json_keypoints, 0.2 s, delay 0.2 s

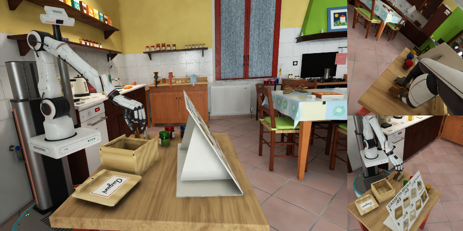R 512 167 829, 9 2 -100, 88 46 9, 8, tips 21 45 176, 22 87 178, 9 62 105, -14 57 94, -30 55 85. Base. Camera 1223 -592 1122, -52 82 -23, 85 52 -6
{"arm": {"points": [501.7, 163.7, 948.4, 500.1, 160.3, 827.7, 524.6, 173.0, 830.2], "thumb": [21.3, 45.5, 176.4], "index": [21.9, 86.7, 177.9], "middle": [8.8, 62.1, 105.5], "ring": [-13.9, 57.4, 93.5], "little": [-30.0, 55.3, 84.7]}, "base": [0.0, 0.0, 0.000]}

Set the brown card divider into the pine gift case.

{"arm": {"points": [501.4, 162.9, 948.6, 502.7, 161.1, 828.1, 521.6, 170.8, 830.1], "thumb": [21.3, 50.5, 176.4], "index": [21.9, 82.8, 177.9], "middle": [8.7, 61.9, 105.3], "ring": [-13.9, 56.7, 93.9], "little": [-30.4, 55.2, 84.7]}}
